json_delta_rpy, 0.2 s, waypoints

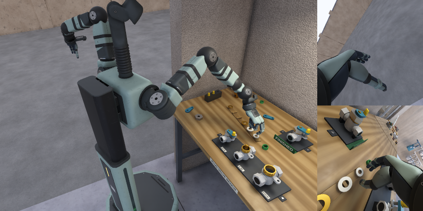R 483 -458 58, 0 -1 -100, -27 -96 1, 37, tips 13 15 104, 20 65 105, 5 65 105, -8 34 55. L 75 630 319, 0 3 -100, -31 -95 -2, 81, tips 13 10 103, 18 -89 104, 3 -89 105, -11 -90 102. Base. Camera -384 -748 810, 52 63 -58, 74 -67 -7

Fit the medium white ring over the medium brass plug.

{"right": {"position": {"x": 3.8, "y": 0.4, "z": -8.6}, "rotation": {"roll": -0.5, "pitch": -0.2, "yaw": 0.5}, "grip": 0.47, "thumb": {"thumb_x": 0.1, "thumb_y": -0.2, "thumb_z": 0.0}, "index": {"index_x": 0.0, "index_y": -0.1, "index_z": 0.0}, "middle": {"middle_x": 0.0, "middle_y": -0.1, "middle_z": 0.0}, "ring": {"ring_x": 0.0, "ring_y": 0.2, "ring_z": -0.4}}, "left": {"position": {"x": -0.3, "y": -0.3, "z": 0.2}, "rotation": {"roll": 0.0, "pitch": -0.1, "yaw": 0.0}}, "base": {"forward": -0.1, "left": 0.0, "turn_left": 0.0}}
